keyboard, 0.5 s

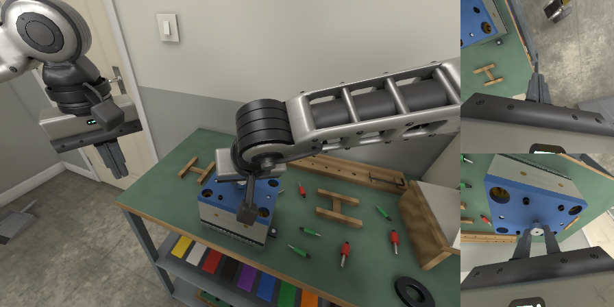R 26 288 297, -6 85 52, -99 0 -12, 26. L -198 223 253, 0 100 1, -82 1 -57, 0. Base. Head 11 36. Camera 445, 0 59 80, 100 0 0

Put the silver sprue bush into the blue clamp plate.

R> f14 x26 L> z5
